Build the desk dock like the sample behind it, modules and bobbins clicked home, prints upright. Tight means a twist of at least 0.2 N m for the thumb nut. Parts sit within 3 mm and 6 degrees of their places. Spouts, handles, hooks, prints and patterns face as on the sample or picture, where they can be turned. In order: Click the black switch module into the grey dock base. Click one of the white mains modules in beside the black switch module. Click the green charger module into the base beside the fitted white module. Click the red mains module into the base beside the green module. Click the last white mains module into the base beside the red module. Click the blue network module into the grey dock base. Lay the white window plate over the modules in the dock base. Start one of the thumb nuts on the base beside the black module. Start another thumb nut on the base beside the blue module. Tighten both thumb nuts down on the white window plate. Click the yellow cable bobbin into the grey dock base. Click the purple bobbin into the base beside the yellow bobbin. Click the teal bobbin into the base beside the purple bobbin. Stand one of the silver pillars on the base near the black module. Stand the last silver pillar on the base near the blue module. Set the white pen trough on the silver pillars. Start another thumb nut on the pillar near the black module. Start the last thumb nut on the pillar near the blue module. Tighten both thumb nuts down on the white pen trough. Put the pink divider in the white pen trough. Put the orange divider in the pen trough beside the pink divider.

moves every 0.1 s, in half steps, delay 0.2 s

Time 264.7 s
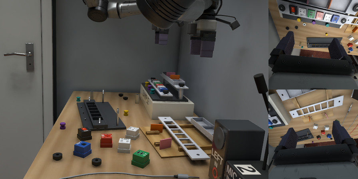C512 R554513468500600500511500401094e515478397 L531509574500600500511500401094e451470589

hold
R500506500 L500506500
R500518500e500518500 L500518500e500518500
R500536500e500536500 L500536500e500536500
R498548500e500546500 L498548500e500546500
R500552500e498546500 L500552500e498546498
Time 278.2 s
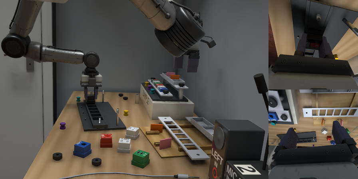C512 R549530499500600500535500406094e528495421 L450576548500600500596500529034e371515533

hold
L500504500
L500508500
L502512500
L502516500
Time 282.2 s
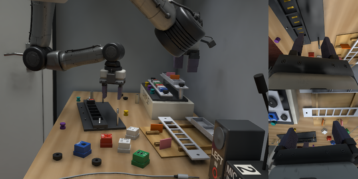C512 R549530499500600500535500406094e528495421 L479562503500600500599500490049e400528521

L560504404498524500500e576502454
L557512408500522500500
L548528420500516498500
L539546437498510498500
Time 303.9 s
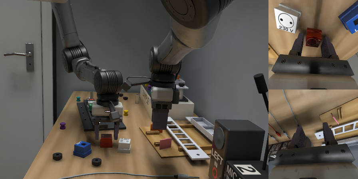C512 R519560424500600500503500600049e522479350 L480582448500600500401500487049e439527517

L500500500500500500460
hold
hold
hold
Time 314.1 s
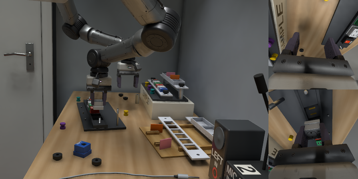C512 R465570502500600500403500475034e516494446 L493560551500600500404500473069e422493586

hold
hold
hold
R498502500
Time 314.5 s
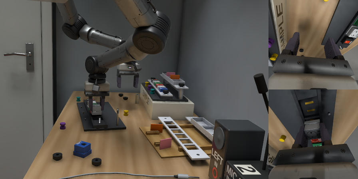C512 R463576506500600500404500471034e512496449 L493560551500600500404500473069e422493586

R498508498
R500512498
R500516500
R500522500
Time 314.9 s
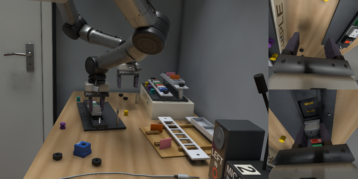C512 R463577505500600500404500471034e511497449 L493560551500600500404500473069e422493586

R500526500
R500528498
R500532498
R500528498
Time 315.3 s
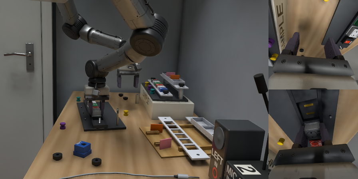C512 R463580506500600500404500471034e510498449 L493560551500600500404500473069e422493586

hold
R500516498
R500508498
R500504498
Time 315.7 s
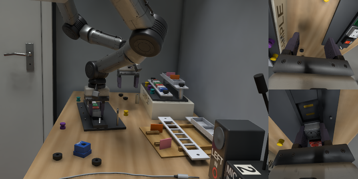C512 R463581506500600500404500471034e509499449 L493560551500600500404500473069e422493586

R500500500
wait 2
R500500500500500500510
R500500500500500500508
hold
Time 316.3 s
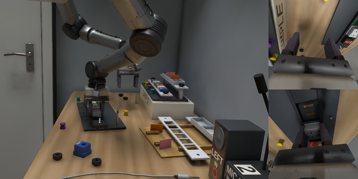C512 R463581506500600500404500471034e510499449 L493560551500600500404500473069e422494586

hold
hold
hold
R500488498
R500468498
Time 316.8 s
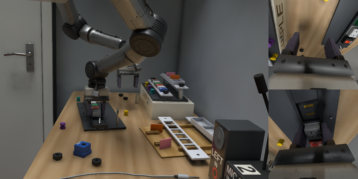C512 R463581506500600500404500471042e509498449 L493560551500600500404500473069e422493586

R502454480500504500500
R502448446500510500500
R503458410500520500500
R503478388500530500500
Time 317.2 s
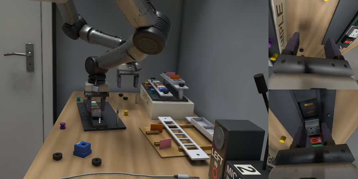C512 R463576505500600500404500472042e513496448 L493560551500600500404500473069e422493586

R502494378500538500507e532524396
R500500376500542500500e523528385
R502502374498542500500e515522383
R502502376498540502500e509516380
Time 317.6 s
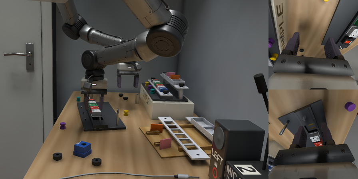C512 R464569482500600501400500492042e522497431 L493560551500600500404500473069e422494586

R502504378500540500500
R502504378500540500500
R501508382498536500500
R503516392498526500500e485494382
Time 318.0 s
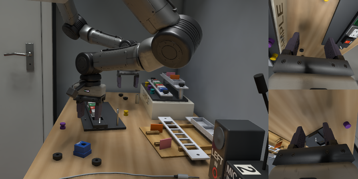C512 R464569456500600501403500523049e525501405 L493560551500600500404500473069e422494586

R501524414500516500500e472498393
R500532444e472504426
R500528472500502500500e483504465
Re493502489
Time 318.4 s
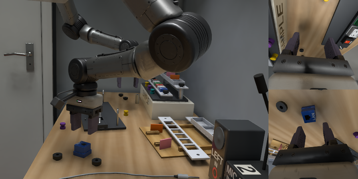C512 R465572433500600500409500542049e521501380 L493560551500600500404500473069e422493586

hold
hold
hold
R500514500
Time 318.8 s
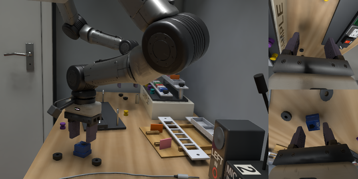C512 R465576430500600500410500543049e519501375 L493560551500600500404500473069e422493586

R500528500500502500500
R500536500
R500534500500500500460
R500524500500500500460
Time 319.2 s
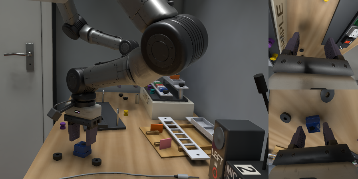C512 R465579429500600500410500543049e518502375 L493560551500600500404500473069e422494586

R500510500500500500460
hold
R500500500500500500460
R500500500500500500465
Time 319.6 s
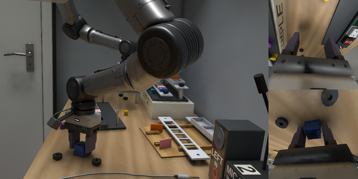C512 R465584430500600500410500544042e517504376 L493560551500600500404500473069e422494586

hold
hold
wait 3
R500480500
R502456504500498500500
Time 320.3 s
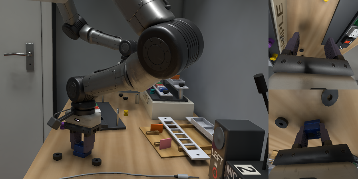C512 R465584430500600500410500544034e517504376 L493560551500600500404500473069e422494586

R502432524500490500500
R502422550500482500500
R502438580500472500500
R502460604500464500500
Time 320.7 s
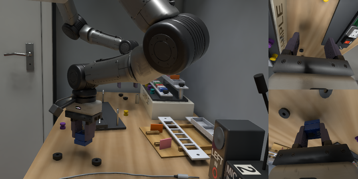C512 R465573433500600500408500539034e519501377 L493560550500600500404500473069e422494586

R503482617500460500500
R505494619500458500500
R503500617500458500500
R503500617500460500500
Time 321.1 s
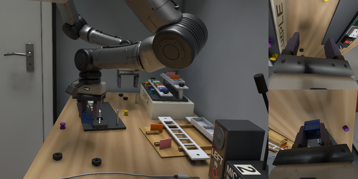C512 R465566455500600500401500513034e525501399 L493560551500600500404500473069e422494586

R503502615500460500500e490484606
R503508611502462500500
R502522598502472500500
R502534582500482500500
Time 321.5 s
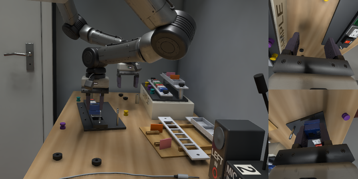C512 R466566480500600500401500483034e525497424 L493560551500600500404500473069e422494586

R502542552500490500500
R500540524
R502524506
R500508500
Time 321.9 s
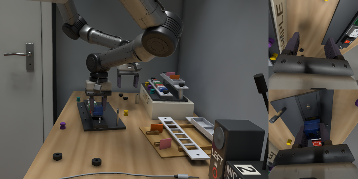C512 R466574495500600500404500471034e519497439 L493560551500600500404500473069e422494586

hold
hold
hold
hold
R500504498
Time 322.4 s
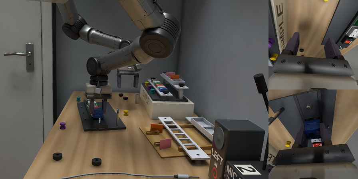C512 R466576495500600500404500471034e517498439 L493560551500600500404500473069e422494586

R500508498
R500512498
R500516500
R500522500
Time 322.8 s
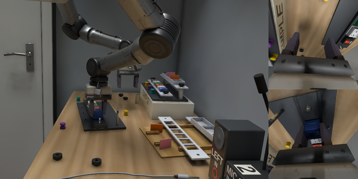C512 R466577495500600500404500471034e517499439 L493560551500600500404500473069e422494586

R500526500
R500532498
R500536498
R500536498 L498500502
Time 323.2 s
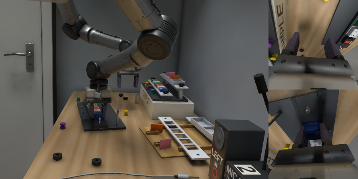C512 R466580495500600500404500471034e516500439 L493560551500600500404500473069e422493586

R500528498
R500518498
R500508498
R500504498
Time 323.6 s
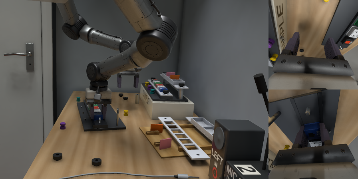C512 R466581495500600500404500471034e515500439 L493560551500600500404500473069e422494586

R500502498
R500500498
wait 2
R500500498500500500510
R500500498500500500508
hold
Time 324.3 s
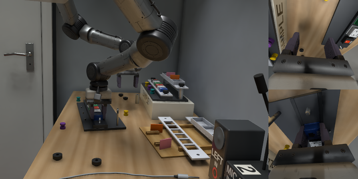C512 R466581495500600500404500471034e515500439 L493560551500600500404500473069e422494586

hold
hold
R500500502
R500490502 L505500490
R500470500 L516502473
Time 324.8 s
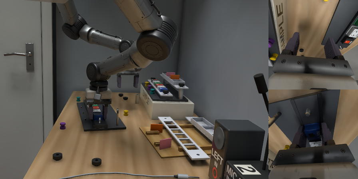C512 R466581495500600500404500471042e515500439 L493560551500600500404500473069e422494586

R497452484500502500500 L532502448
R493442455500506500500 L546504423
R488446423500510500500 L556506406500502500500
R484460398500514500500e528504430 L558506398500504500500
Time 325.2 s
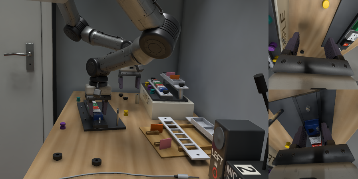C512 R466575494500600500404500472042e518498438 L496560545500600500404500473069e426497583

R481474388500518500500e519514417 L558504398500504500500
R477482386498520500500e511518413 L560504398500504500500
R477484384498520500500 L560504398500504500500
R477484386500520500500 L560504400500504500500
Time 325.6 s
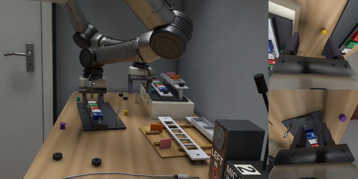C512 R463566475500600501402500481042e524498425 L508561525500600500403500475069e441505570

R479484388500518500500 L558506398500504500500
R479486390500516500500e493510405 L560504398500504500500
R483488408498510500500e482514400 L560504398500504500500
R487492433e475514410 L560504400
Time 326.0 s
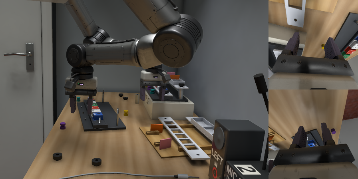C512 R458562450500600501400500496042e525501406 L521563503500600500403500477069e457510553

R493496461e481508440 L558510404500504498500
R497498486500500500500 L555518410
L546532421500502500500
L537548437500502500500
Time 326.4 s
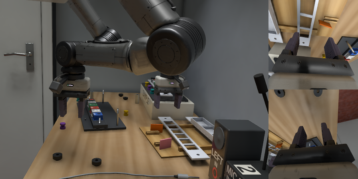C512 R455560435500600500400500500042e521503388 L534564482500600500402500480069e471509533

L523556458
R498500500 L512552479
L502536496
L500518502
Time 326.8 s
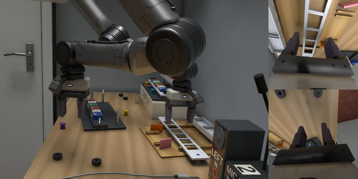C512 R455560435500600500400500500042e521503387 L542572468499600500402499482069e479506514

hold
hold
hold
L500514500
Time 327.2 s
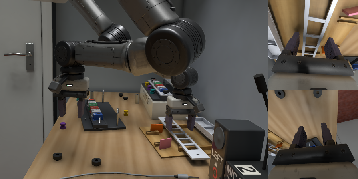C512 R455560435500600500400500500042e521503387 L543578467500600500402500482069e479505511

L500526498
L500526498
L500518498
hold
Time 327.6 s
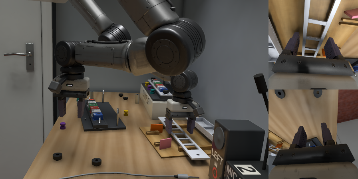C512 R455560435500600500400500500042e521503387 L543581467500600500402500481069e479505509

L500502500
hold
L500500500500500500460
L500502500500500500460
L500502500500500500460
hold
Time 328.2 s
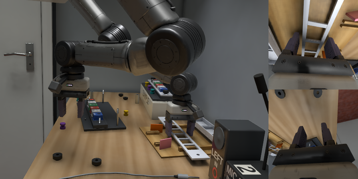C512 R455560435500600500400500500042e521503387 L543583467500600500402500482069e479505507

hold
hold
hold
hold
L500500500500500500460
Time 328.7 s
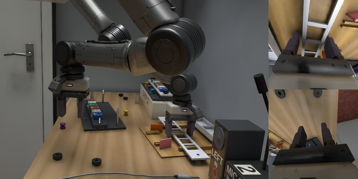C512 R455560435500600500400500500042e521503387 L543583467500600500402500482069e479505507

L500500500500500500490
L502500500500500500490
L502500500500500500490
L500500500
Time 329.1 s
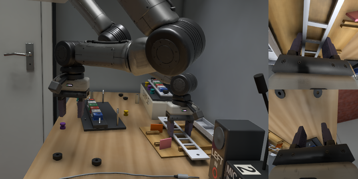C512 R455560435500600500400500500042e521503387 L543583467500600500402500482054e479505507

hold
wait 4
L500478500
L498452502
L487422511
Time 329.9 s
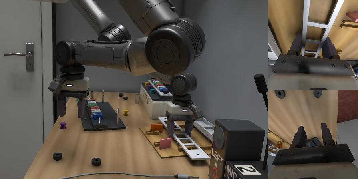C512 R455560435500600500400500500042e521503387 L543583467500600500402500482054e479505507

L470406522500498500500
L443416540
L418442554500498502500
L401470564500496502500e432526599
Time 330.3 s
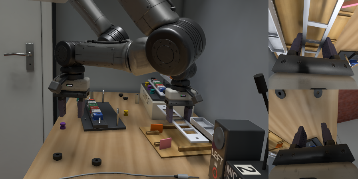C512 R455560435500600500400500500042e521503387 L540568469500600500402500481054e477507519

L396490566500496502500
L396500568500496502500
L394502568500496502500
L394504568500496500500
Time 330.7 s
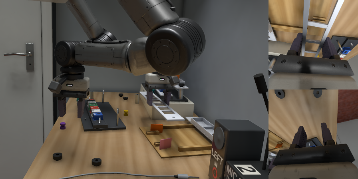C512 R455560435500600500400500500042e521503387 L521560481500600500402500479054e463513539

L396504568500496500500
L396502568500496502500
L394500568500496502500
L396502566500496500500
